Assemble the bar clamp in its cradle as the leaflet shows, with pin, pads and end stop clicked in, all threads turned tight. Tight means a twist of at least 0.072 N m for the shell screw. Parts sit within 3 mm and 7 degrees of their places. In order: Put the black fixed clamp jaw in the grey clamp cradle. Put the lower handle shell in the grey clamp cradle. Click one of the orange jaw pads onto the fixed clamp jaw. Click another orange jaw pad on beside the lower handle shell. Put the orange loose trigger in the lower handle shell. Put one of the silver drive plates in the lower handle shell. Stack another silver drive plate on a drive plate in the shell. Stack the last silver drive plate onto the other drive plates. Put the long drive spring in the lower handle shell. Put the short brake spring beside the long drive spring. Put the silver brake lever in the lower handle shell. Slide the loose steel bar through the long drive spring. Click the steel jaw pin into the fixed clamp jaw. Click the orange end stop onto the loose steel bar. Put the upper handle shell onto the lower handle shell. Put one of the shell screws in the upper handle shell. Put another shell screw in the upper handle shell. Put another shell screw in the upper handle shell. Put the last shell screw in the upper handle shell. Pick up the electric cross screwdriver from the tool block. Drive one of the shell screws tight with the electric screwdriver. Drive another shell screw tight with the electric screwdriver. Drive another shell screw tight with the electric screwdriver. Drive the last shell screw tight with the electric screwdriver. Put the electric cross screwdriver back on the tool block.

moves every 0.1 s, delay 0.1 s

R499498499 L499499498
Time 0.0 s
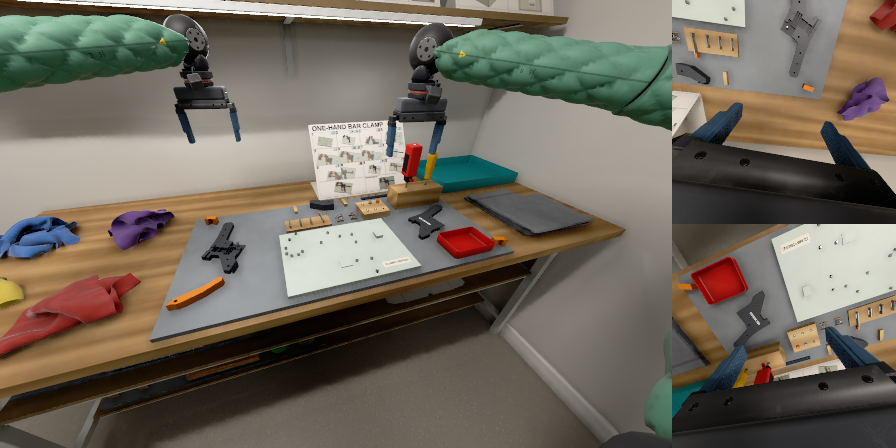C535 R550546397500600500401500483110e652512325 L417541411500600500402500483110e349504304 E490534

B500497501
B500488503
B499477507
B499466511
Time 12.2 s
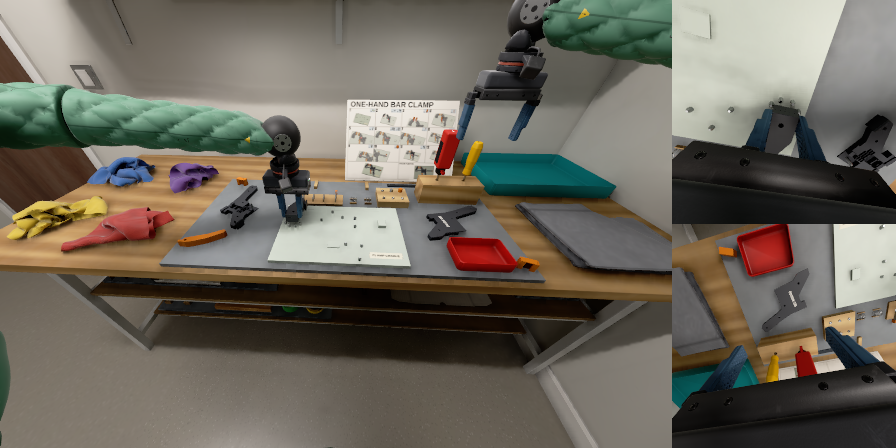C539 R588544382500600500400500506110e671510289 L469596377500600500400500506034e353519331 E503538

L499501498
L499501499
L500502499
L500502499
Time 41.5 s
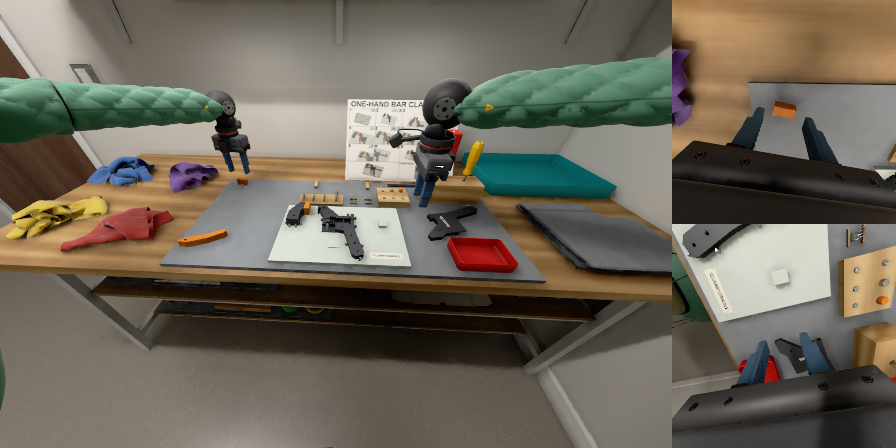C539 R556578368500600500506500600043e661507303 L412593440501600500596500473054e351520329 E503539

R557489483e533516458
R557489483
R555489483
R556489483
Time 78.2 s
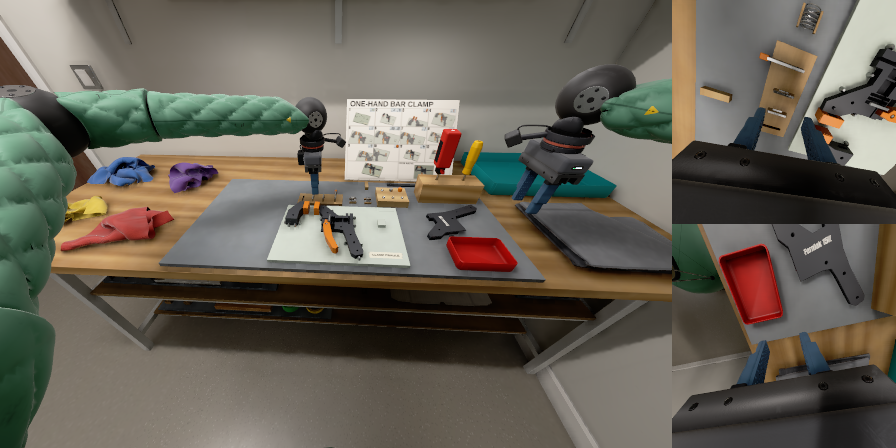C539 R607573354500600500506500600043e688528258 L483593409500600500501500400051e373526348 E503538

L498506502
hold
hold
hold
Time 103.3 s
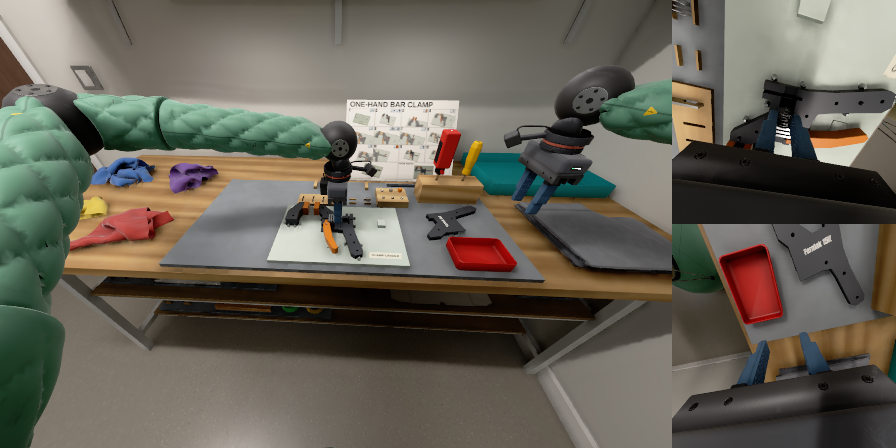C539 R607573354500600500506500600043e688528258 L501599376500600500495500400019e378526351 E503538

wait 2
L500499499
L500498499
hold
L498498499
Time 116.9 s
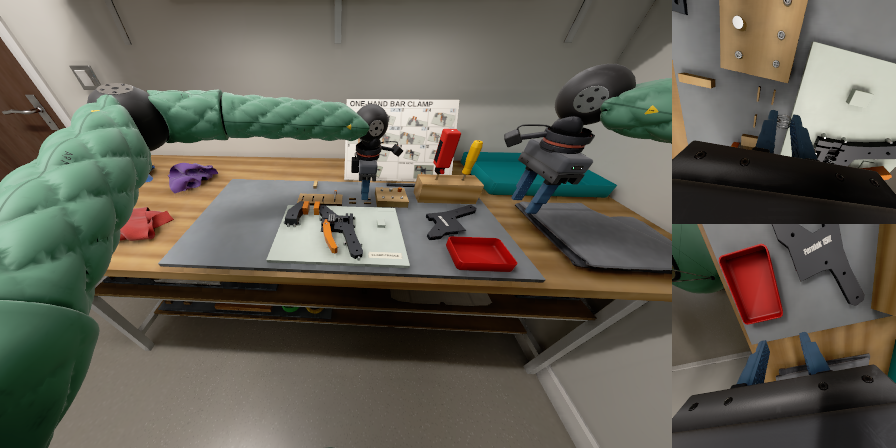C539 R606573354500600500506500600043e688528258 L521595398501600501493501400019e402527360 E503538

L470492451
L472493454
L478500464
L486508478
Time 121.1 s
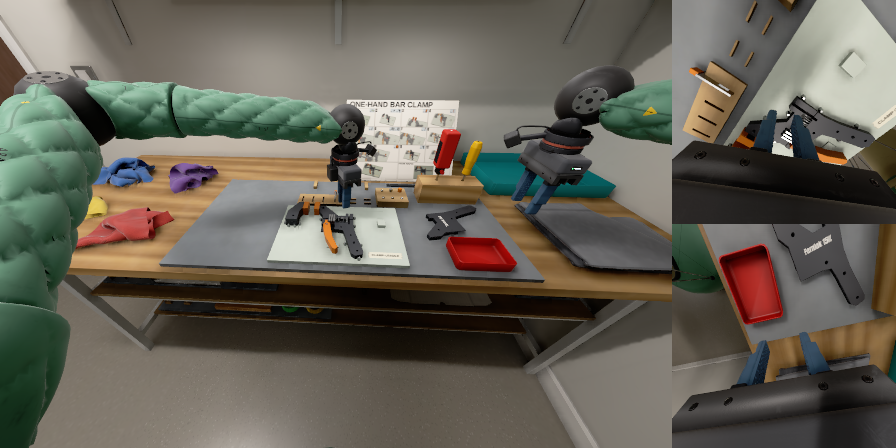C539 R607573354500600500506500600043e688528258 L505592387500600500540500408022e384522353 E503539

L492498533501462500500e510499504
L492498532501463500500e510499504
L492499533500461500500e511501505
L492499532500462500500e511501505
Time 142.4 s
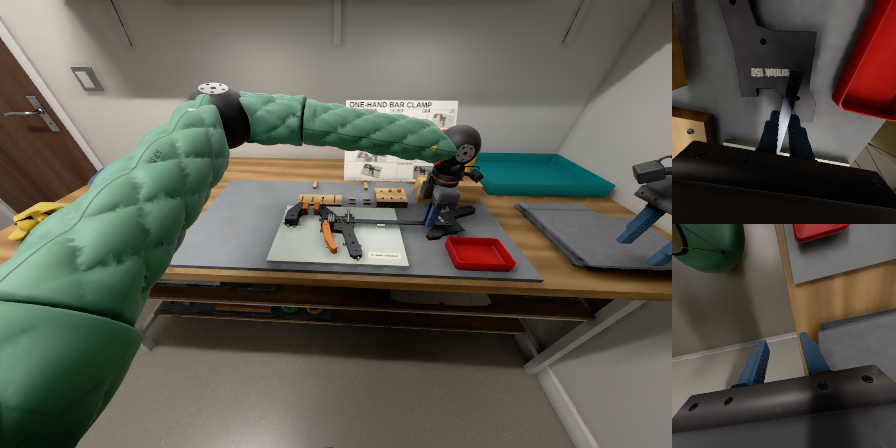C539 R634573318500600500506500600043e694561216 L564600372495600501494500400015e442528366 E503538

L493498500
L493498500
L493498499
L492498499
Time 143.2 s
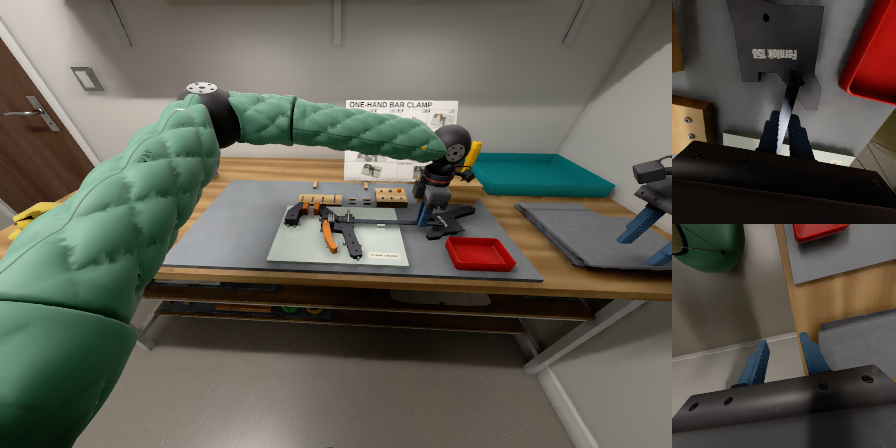C539 R634573318500600500506500600043e694561216 L559600372495600501494500400015e437527366 E503538

L493498500
L493497500
L493498499
L493498499
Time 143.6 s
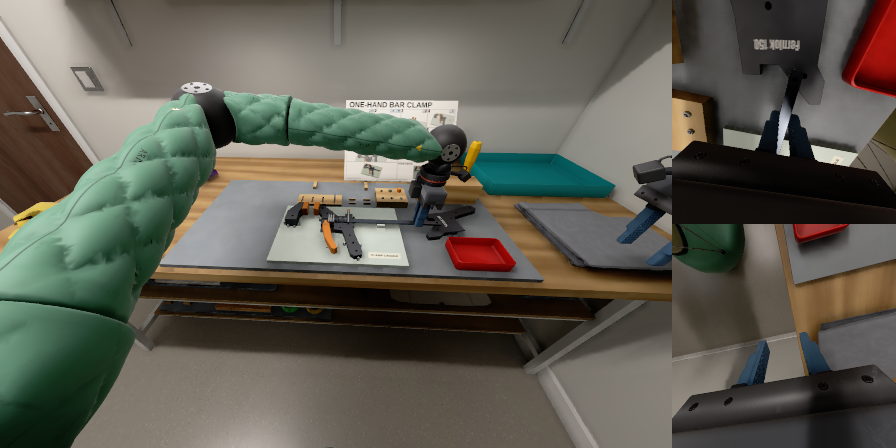C539 R634573318500600500506500600043e694561216 L557599373495600501494500400015e434527366 E503538

L493498499
L493498500e499500500
L493498499e499500500
L493498499e498501500
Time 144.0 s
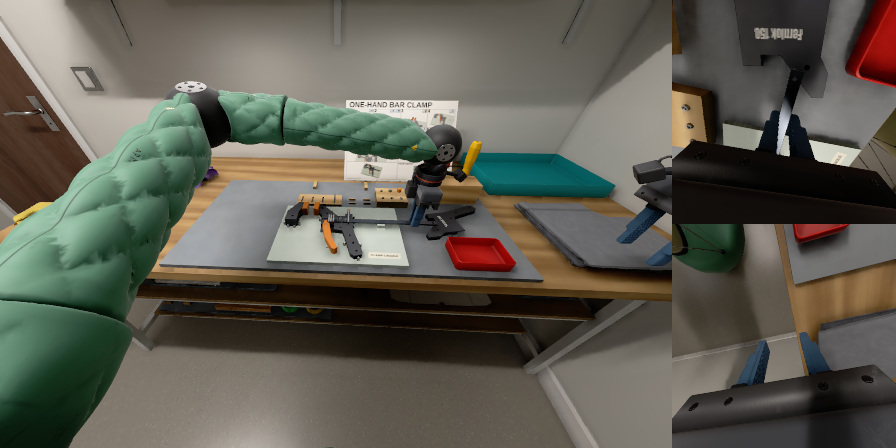C539 R634573318500600500506500600043e694561216 L554600373495600501494500400015e432527366 E503538

L493498500e498502500
L492498500
L493498499
L493498499
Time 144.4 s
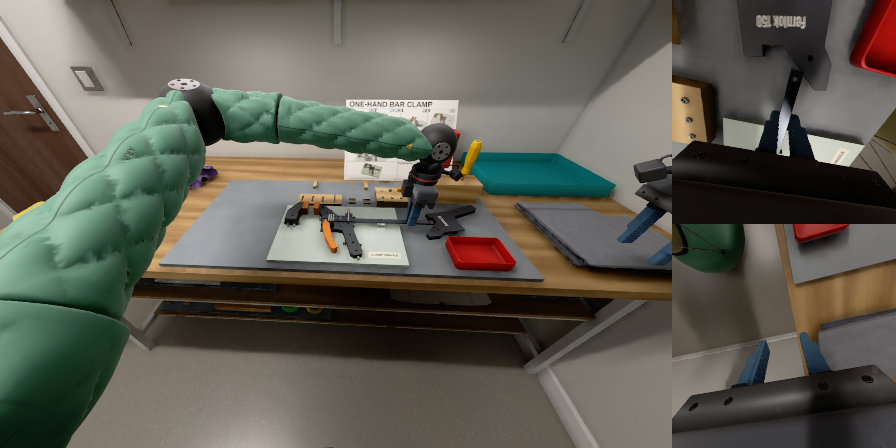C539 R634573318500600500506500600043e694561216 L552599373495600501494500400015e429526365 E503539

L493498499
L493498499
L493498499
L493498500
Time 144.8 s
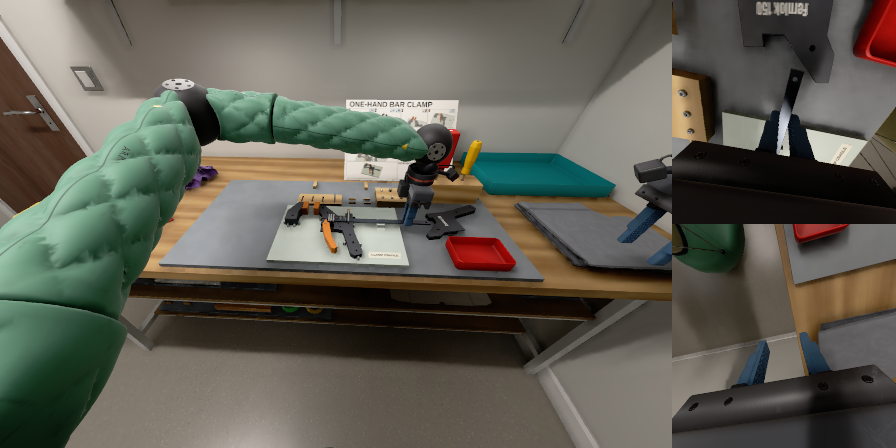C539 R634573318500600500506500600043e694561216 L550599373495600501494500400015e427526365 E503538

L493498500
L493498500
L493498499
L493498499
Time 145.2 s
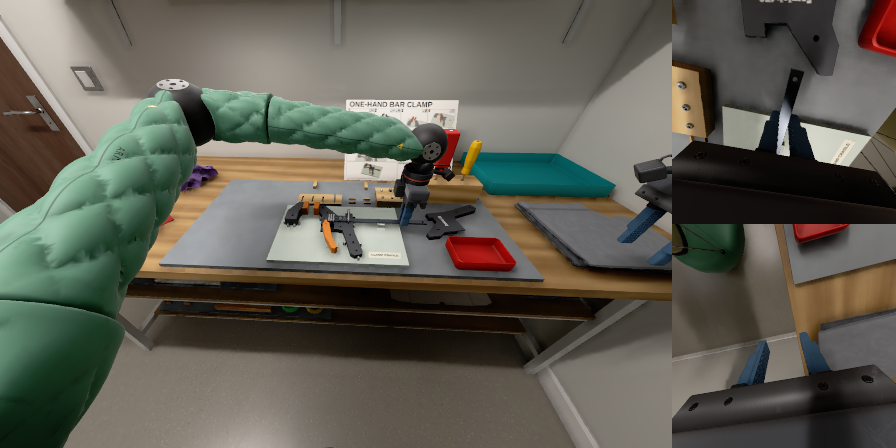C539 R634573318500600500506500600043e694561216 L547599373495600501494500400015e425526365 E503538

L493498499
L493498500
L493498500
L492498500
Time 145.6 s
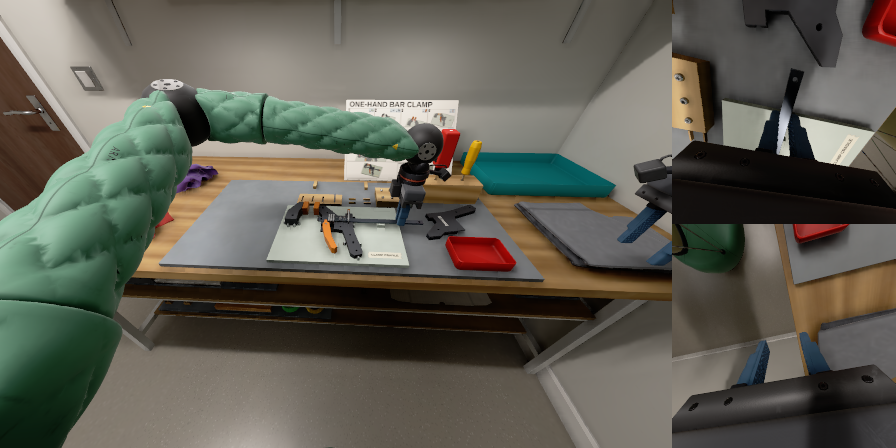C539 R634573318500600500506500600043e694561216 L545599373495600501494500400015e422526365 E503538

L492498499
L493498499
L493498499
L493498499
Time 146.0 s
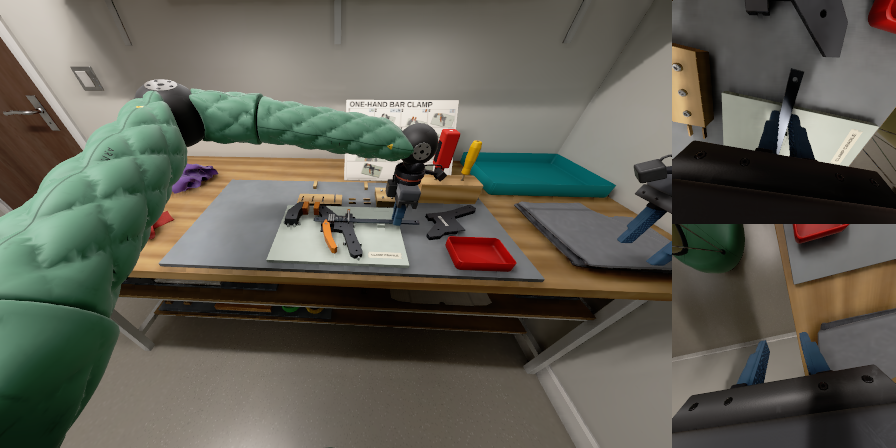C539 R634573318500600500506500600043e694561216 L542599373495600501494500400015e420526364 E503538

L493498500
L493498500
L493498499
L493498499
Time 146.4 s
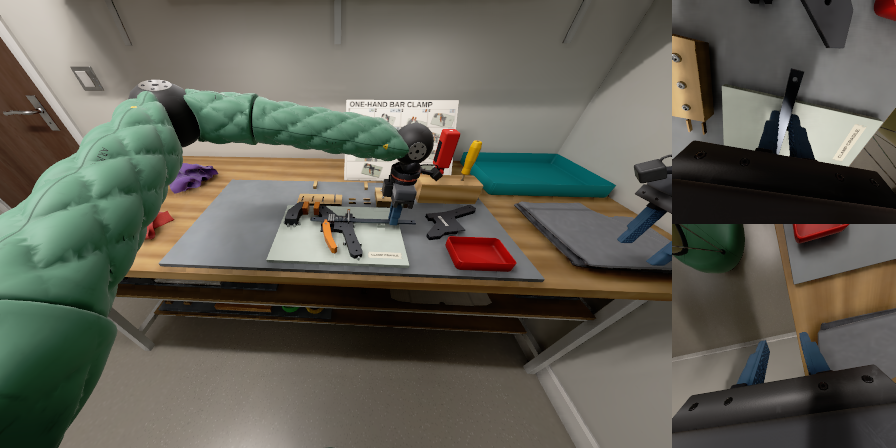C539 R634573318500600500506500600043e694561216 L540599374495600500494500400015e417526364 E503538

L493498499
L493498500
L493498500
L493498500
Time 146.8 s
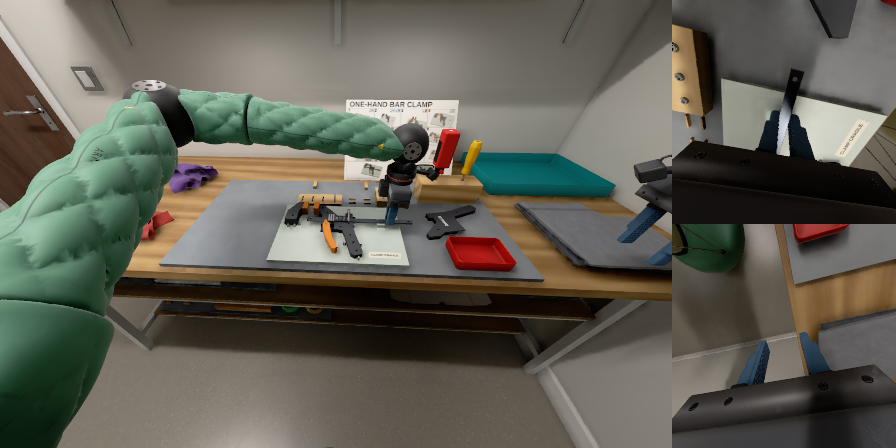C539 R634573318500600500506500600043e694561216 L537599374495600501494500400015e415526364 E503538

L493498499
L493498499
L493498499
L492498499
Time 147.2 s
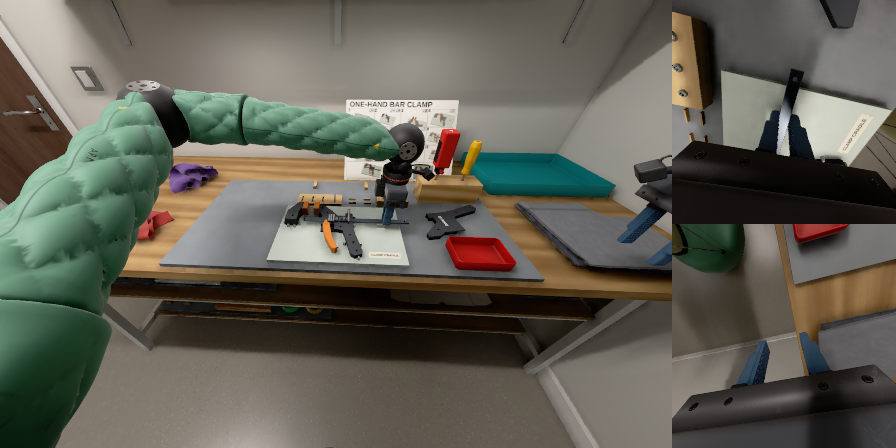C539 R634573318500600500506500600043e694561216 L535599374495600501494500400015e413526363 E503538

L493498499
L493498500
L493498500
L493498499
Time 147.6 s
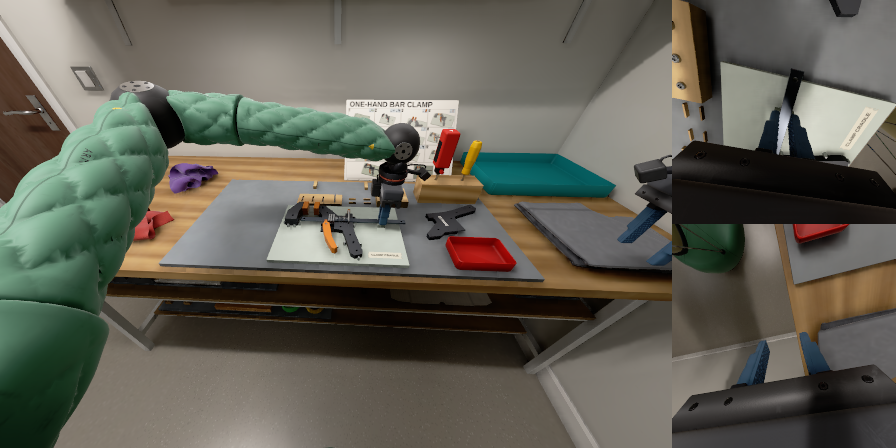C539 R634573318500600500506500600043e694561216 L532599374495600501494500400015e410526363 E503538

L493498499
L493498499
L492498499
L493498499e498500500
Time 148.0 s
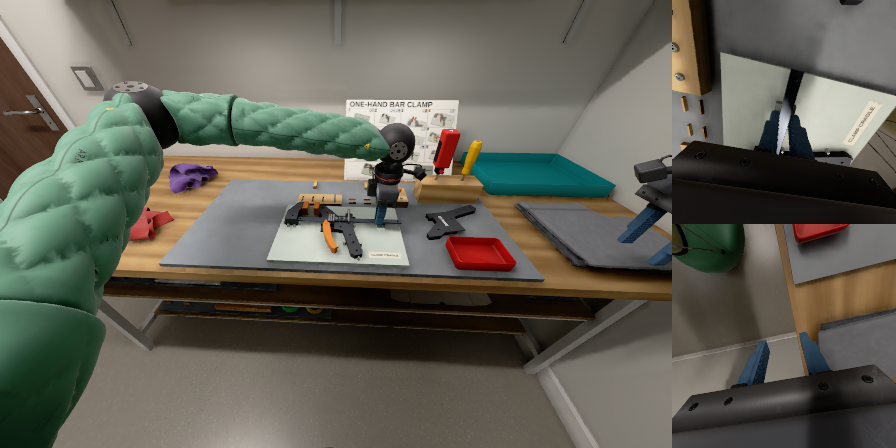C539 R634573318500600500506500600043e694561216 L530599374495600501494500400015e408527362 E503538

L493498499e498500500
L493498499e498501500
L493498499e497502500
L493498500e498502500
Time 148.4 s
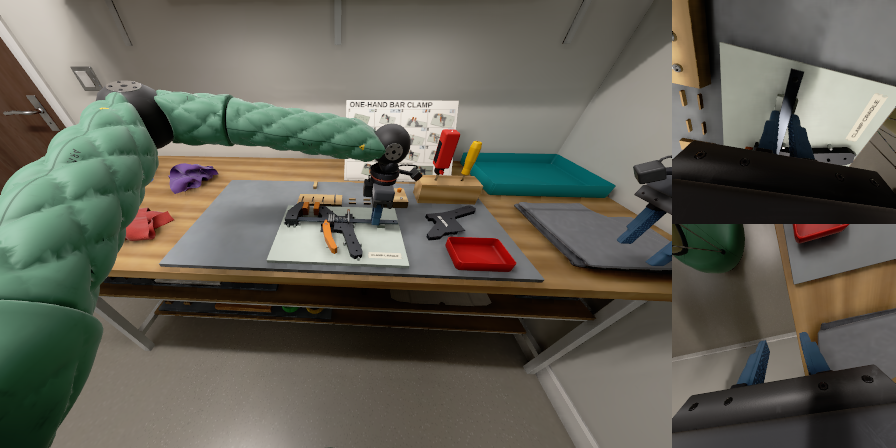C539 R634573318500600500506500600043e694561216 L527599374495600501494500400015e405526362 E503538

L493498500e498502500
L493498499
L494498499
L495498499
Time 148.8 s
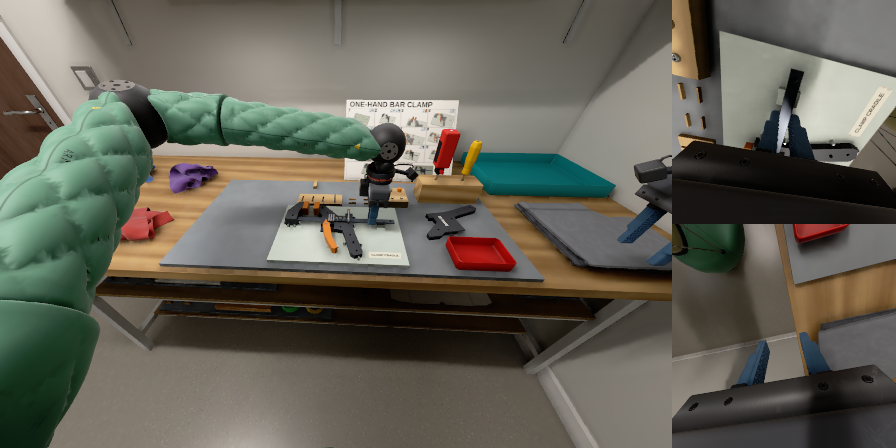C539 R634573318500600500506500600043e694561216 L525599374495600501494500400015e403526361 E503538

hold
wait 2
L499498499
hold
hold
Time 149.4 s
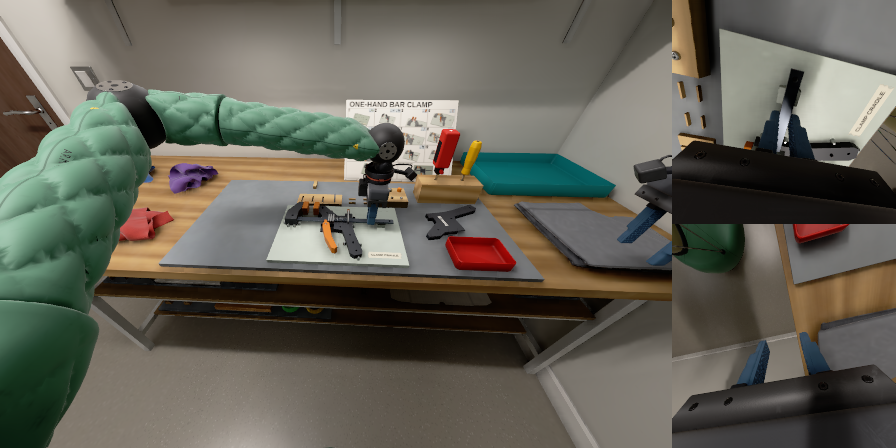C539 R634573318500600500506500600043e694561216 L524599374495600501494500400015e402526361 E503538

hold
L499498499
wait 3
L499499499500500500510
L499499499500500500507
hold
hold
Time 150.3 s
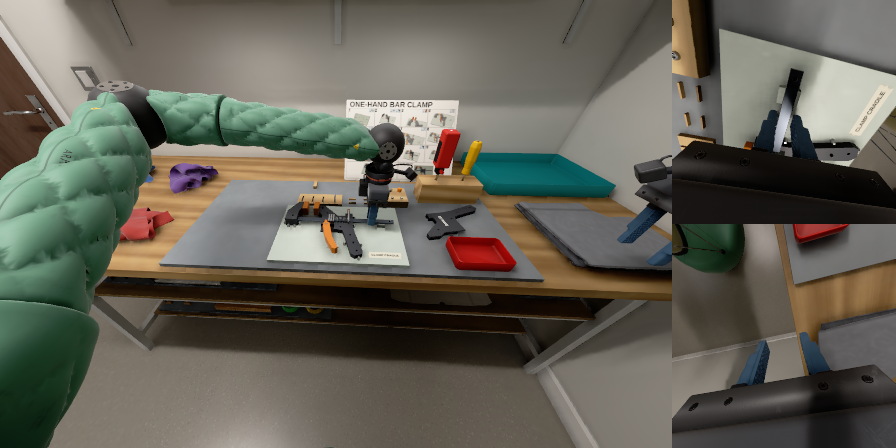C539 R634573318500600500506500600043e694561216 L525599374495600500494500400025e403526361 E503538

L499498499
L498495499
L498491500
L501486505
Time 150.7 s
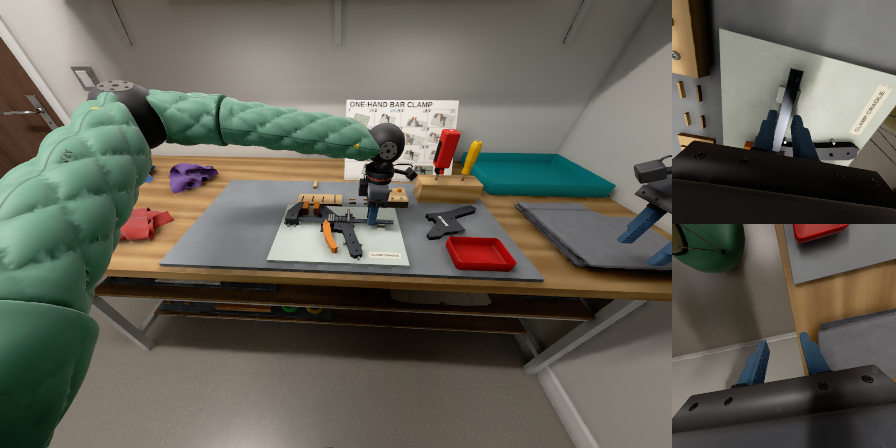C539 R634573318500600500506500600043e694561216 L524599374495600500494500400022e402526361 E503538

L505483512500500499509
L513485525
L520491537500500499500
L525494545500500498500
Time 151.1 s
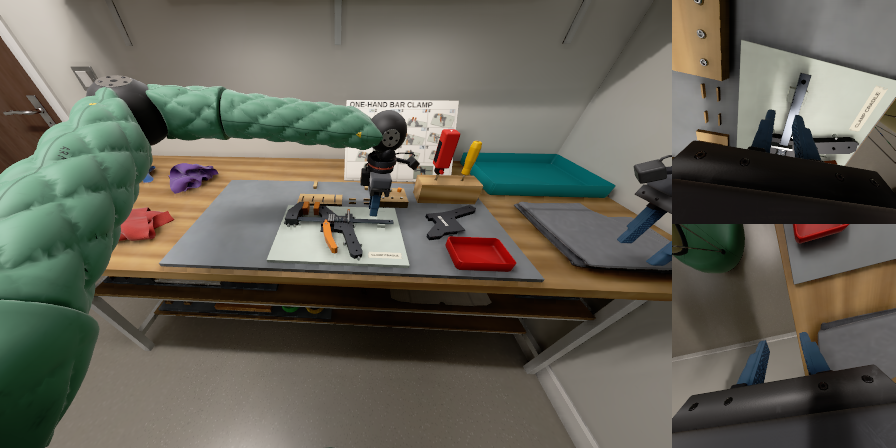C539 R634573318500600500506500600043e694561216 L527593380496600500494500400031e405524361 E503538

L525493547e534505508
L524492547
L525492548501500498500
L524494545
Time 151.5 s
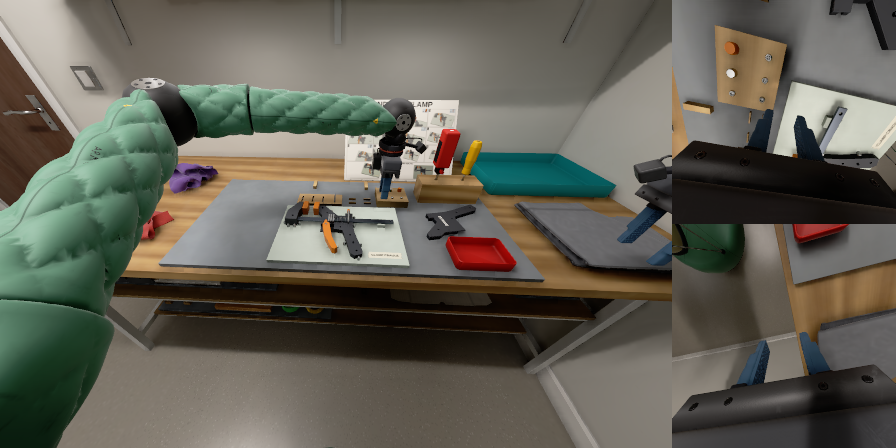C539 R634573318500600500506500600043e694561216 L537591399497600500494499400031e417526364 E503538

L521497540
L513504525501500499500
L506509513
L501507504
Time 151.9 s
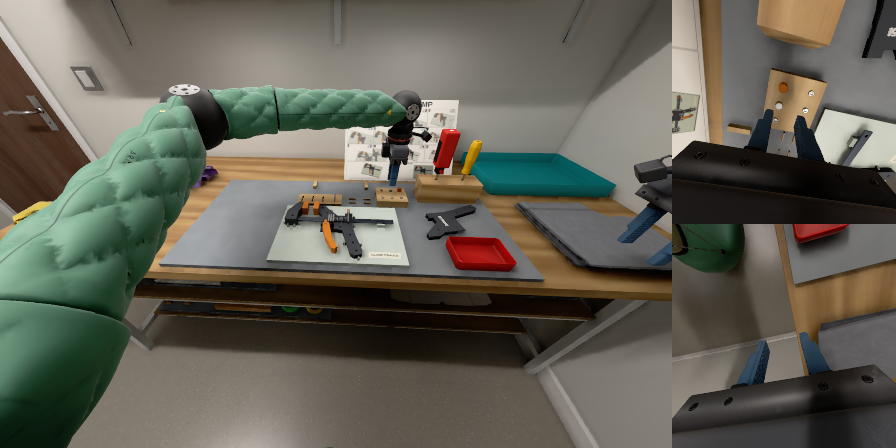C539 R634573318500600500506500600043e694561216 L546590415499600499494499400031e429529366 E503538

L500502500
hold
hold
hold
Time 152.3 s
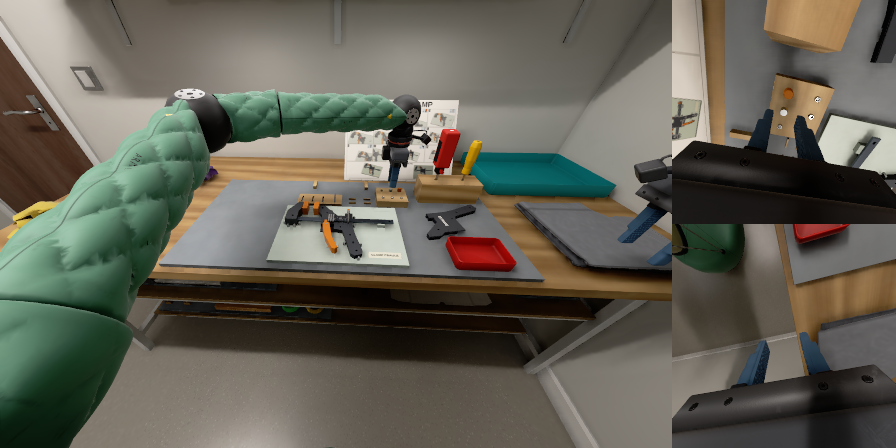C539 R634573317500600500506500600043e694561216 L547593416500600500494500400031e430530366 E503538

hold
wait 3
L498504499
L498510499
L498514500
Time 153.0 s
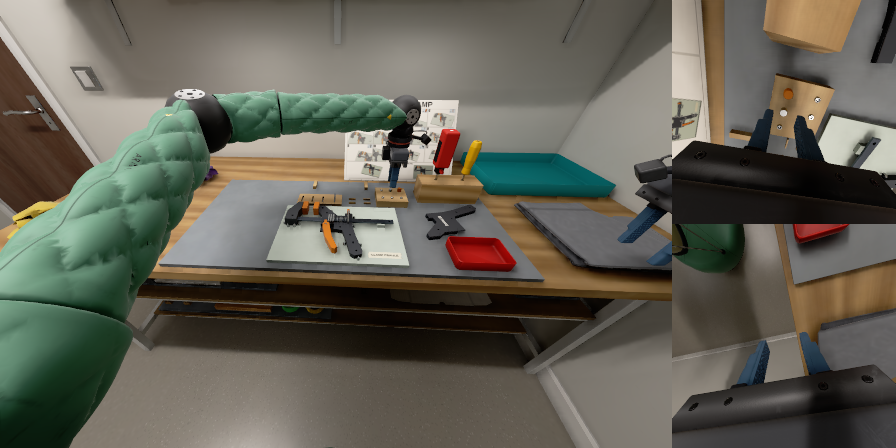C539 R634573318500600500506500600043e694561216 L547593416500600500494500400031e430530366 E503538

L499512500
L499507499
hold
hold
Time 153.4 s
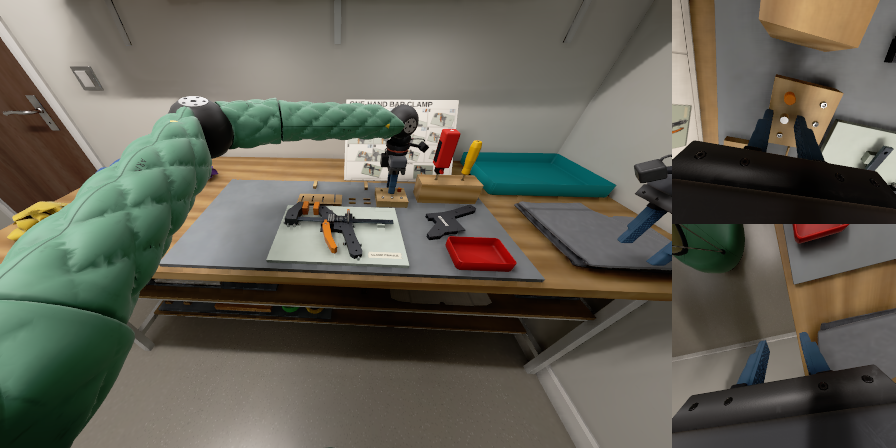C539 R634573318500600500506500600043e694561216 L546599416500600500494500400031e430533367 E503538

L499498499500500500469
hold
hold
hold
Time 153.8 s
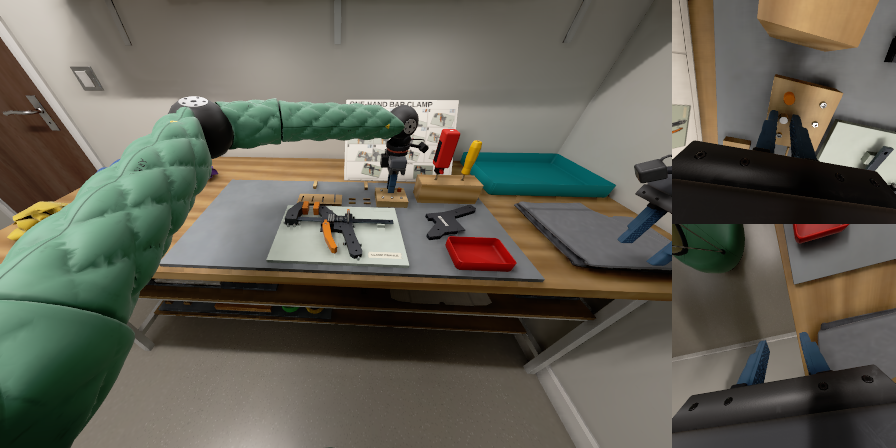C539 R634573318500600500506500600043e694561216 L546599416499600500494500400011e430533367 E503538

L499497499
L499491499
L499485499
L499482499
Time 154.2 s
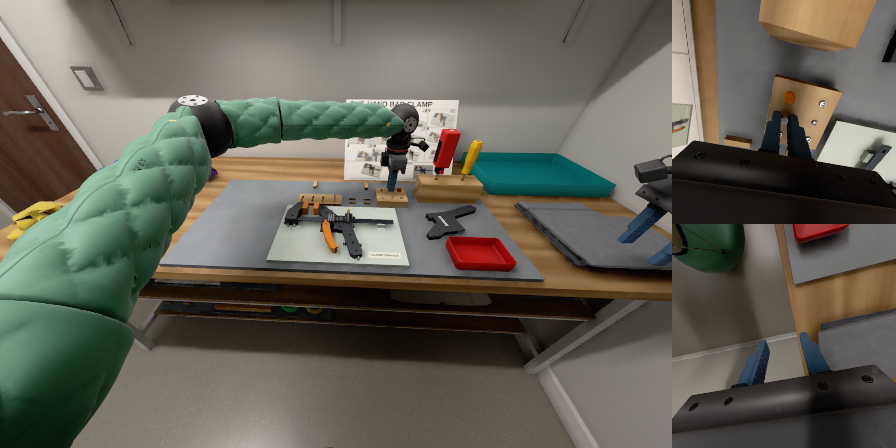C539 R634573317500600500506500600043e694561216 L546597416499600500494500400011e430533367 E503538

L498481498
L493480496
L484482492
L470487485e474493496
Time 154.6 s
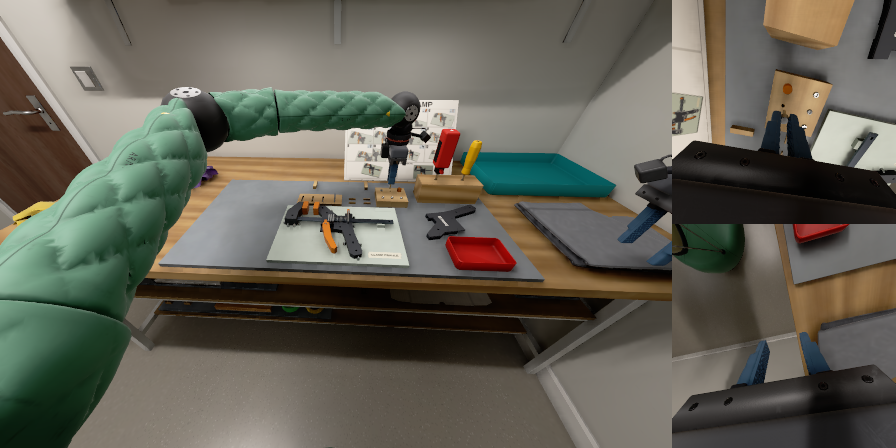C539 R634573318500600500506500600043e694561216 L545590415499600500494500400011e429529366 E503538

L457492478e460495494
L448495474e451496491
L446497473499500500500
L447498474
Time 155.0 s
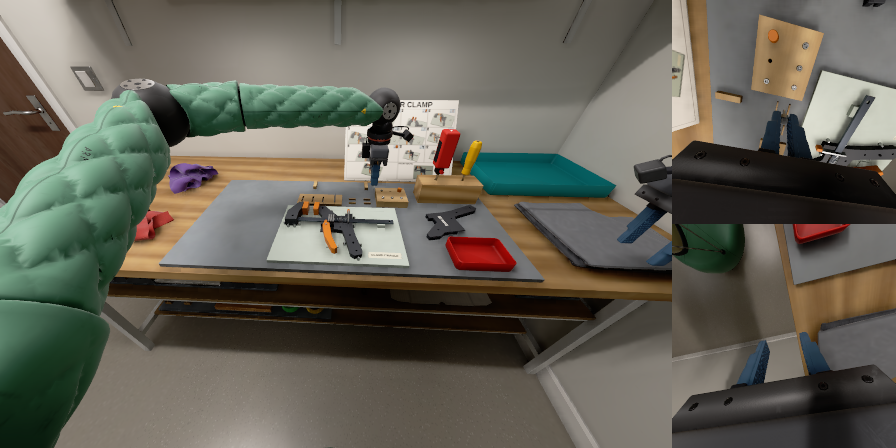C539 R634573318500600500506500600043e694561216 L528587407500600501494501400011e411526363 E503538

L447497473
L447497473
L447497473
L447497473e454501479
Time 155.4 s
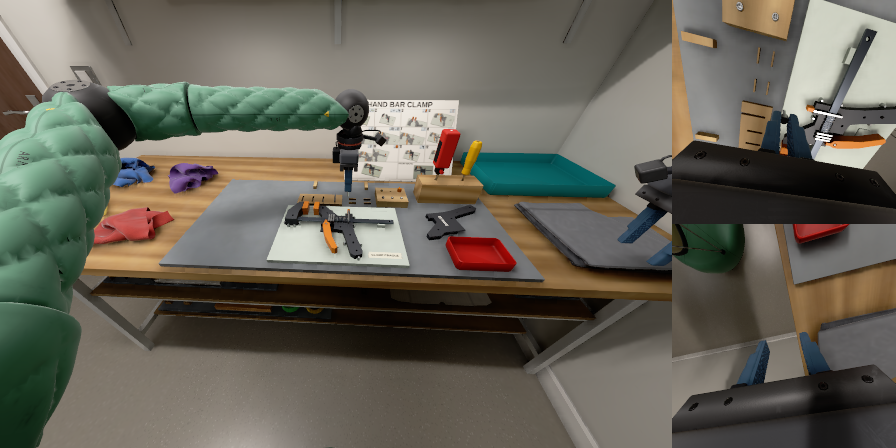C539 R634573318500600500506500600043e694561216 L507587396500600501494501400011e389525356 E503538

L446497473e453501476
L446497473e453503474
L447497474e456505473
L451497476e460505473
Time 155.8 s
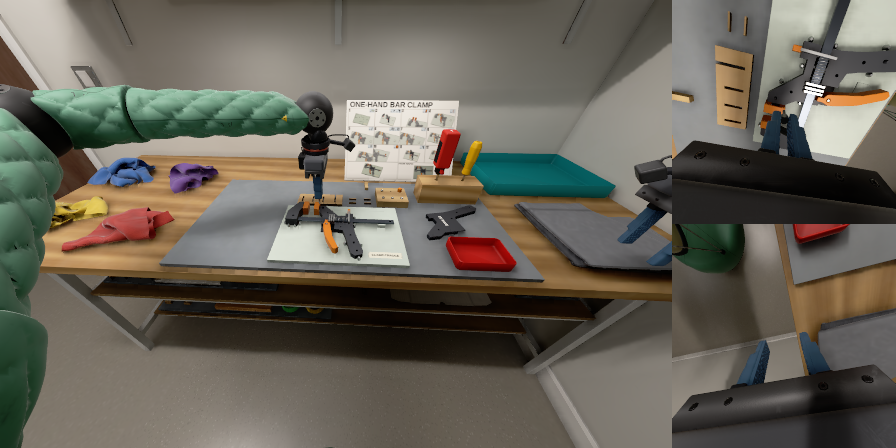C539 R635573318500600500506500600043e694561216 L485586386500600500494500400011e368526345 E503538

L456499478e463507474
L469504484e474508482
L483509491e487508492
L493508496
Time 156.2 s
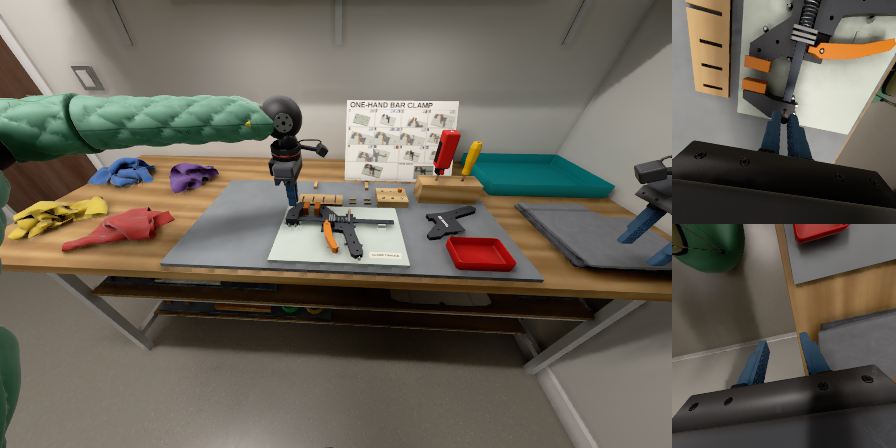C539 R635573318500600500506500600043e695561216 L470587379500600500494500400011e353528335 E503538

hold
hold
L499499499
hold
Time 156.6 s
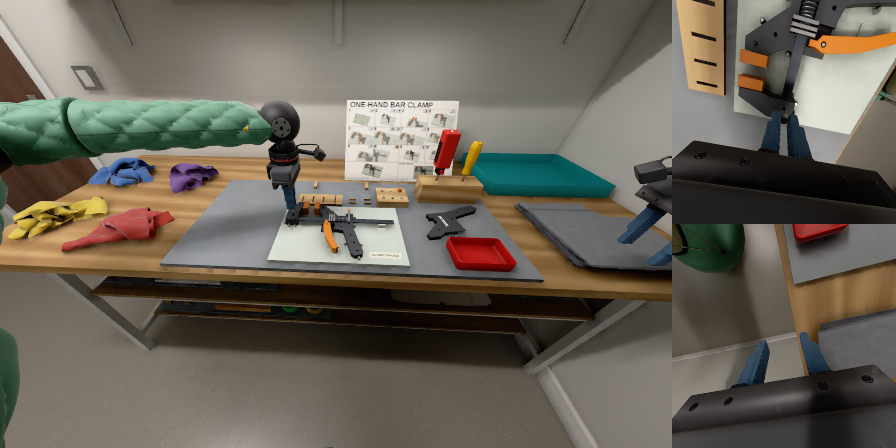C539 R635573318500600500506500600043e695561216 L469589378500600500494500400011e351529334 E503538

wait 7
L499499499
L499500499
L499501499
L499501500
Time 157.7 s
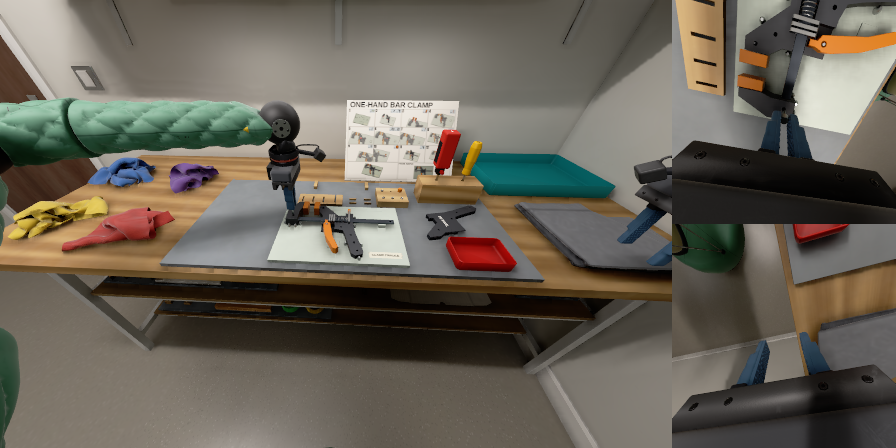C539 R635573318500600500506500600043e695561216 L469589378500600500494500400011e351529334 E503538

L499501500
L499501499
L499502499
L499502499
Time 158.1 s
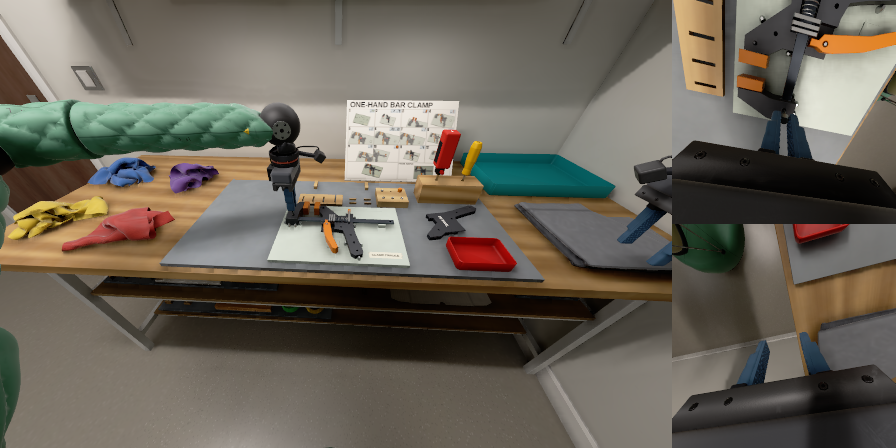C539 R635573318500600500506500600043e695561216 L469590378500600500494500400011e351529334 E503538

L499502499
L499502499
L499503499
L499504499
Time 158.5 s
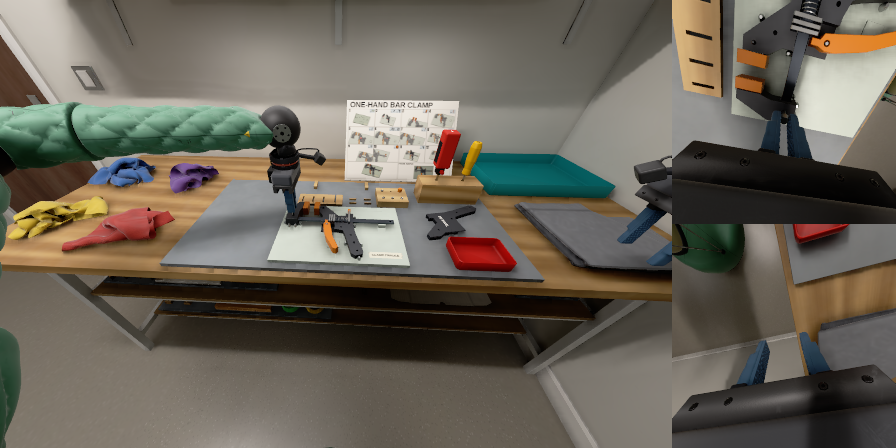C539 R635573318500600500506500600043e695561216 L469591378500600500494500400011e351530334 E503538

L499504499
L499505499
L499506499
L499506499
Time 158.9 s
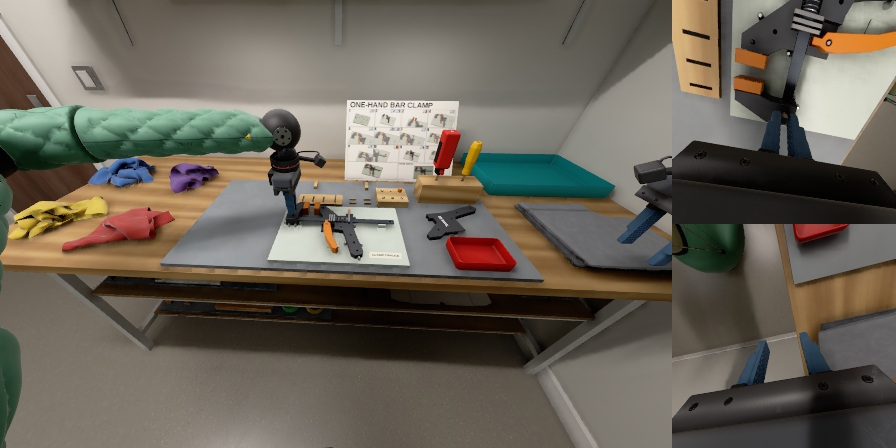C539 R635573318500600500506500600043e695561216 L469593378500600500494500400011e351531334 E503538

L499505499
L499506499
L499507499
L499508499
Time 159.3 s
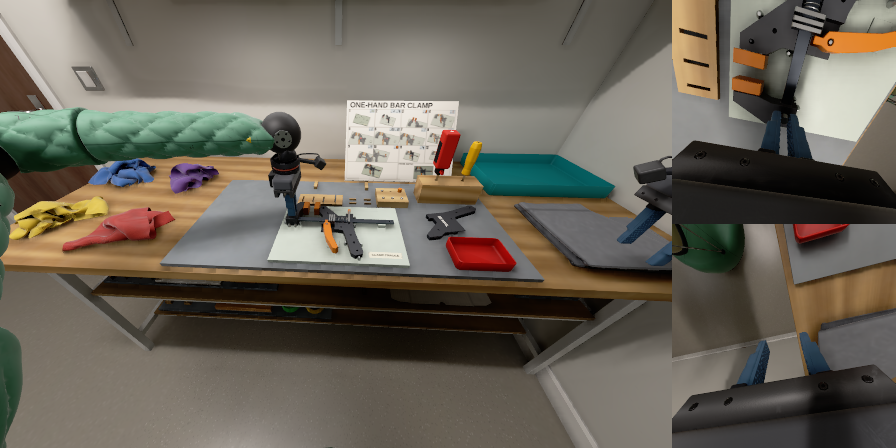C539 R635573318500600500506500600043e695561216 L469594379500600500494500400011e351532335 E503538

L499508499
L499507499
hold
hold
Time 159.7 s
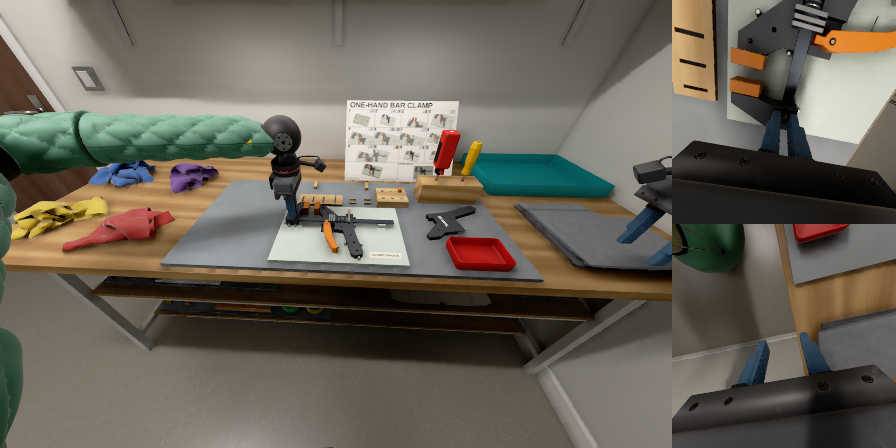C539 R635573318500600500506500600043e695561217 L469596379500600500494500400011e351533335 E503538

hold
L499502499
L499499499500500500510
L499498499500500500508
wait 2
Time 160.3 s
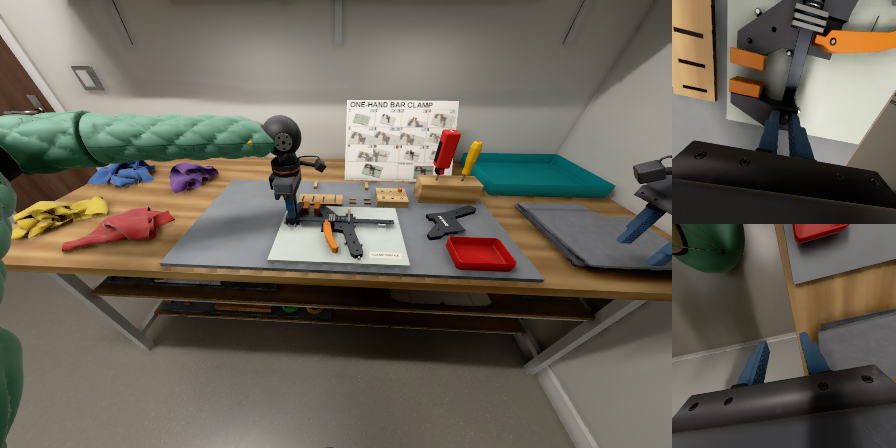C539 R635573318500600500506500600043e695561216 L469596378500600500494500400021e351533335 E503538

L499497498
L499493499
L500488500e504493502
L507484503500499500500
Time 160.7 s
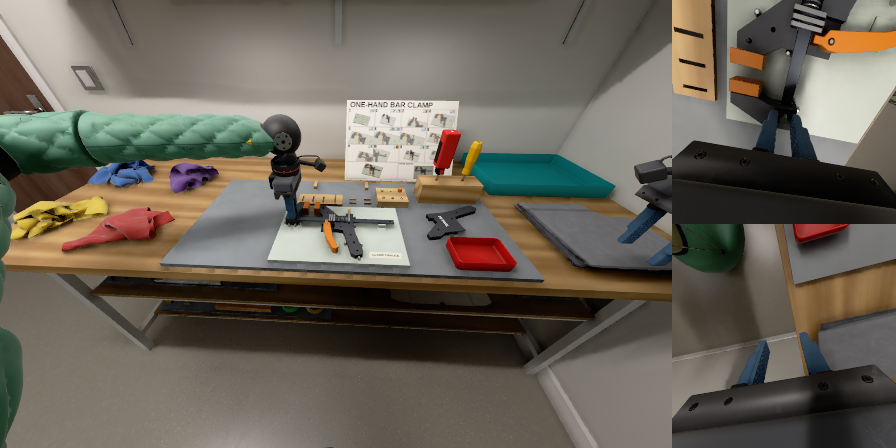C539 R635573318500600500506500600043e695561216 L469595378500600500494500400019e351532334 E503538

L516483506500497500513
L532488514500494500500
L546494521500492500500
L555498524500491500500e555494536
